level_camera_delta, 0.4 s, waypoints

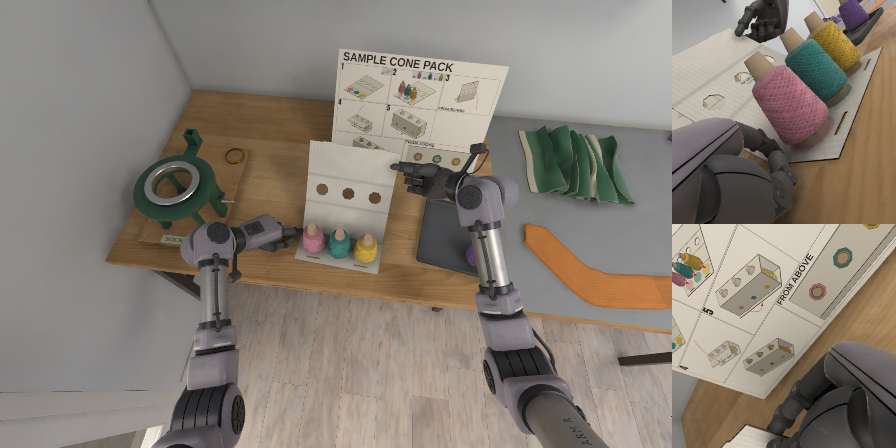R 144 568 461, -96 4 28, 21 76 62, 0, tips 15 40 124, 21 52 125, 5 44 64, -12 42 57, -28 39 52. L -142 742 341, 27 95 18, -79 32 -52, 0, tips 33 -78 95, 26 -110 121, 5 -40 64, -11 -38 59, -27 -36 55. Base. Camera 731, 0 88 48, 100 0 0

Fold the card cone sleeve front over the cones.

R486465426539490495500t502509497i499492497m500500500r500500500l500500500 L499504498499500502500t500500500i500506502m500500500r500500500l500501500 B500500500
